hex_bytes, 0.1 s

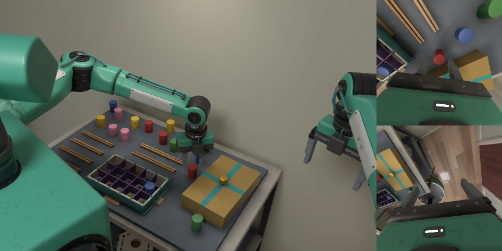R 356 543 610, 0 100 0, 72 0 -70, 110. L 56 786 891, 0 100 0, 97 0 24, 46. Base. Camera 858, 3 58 82, 100 -5 0

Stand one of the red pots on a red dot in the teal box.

8008008008008008000007F57FF82D800800800945800800800
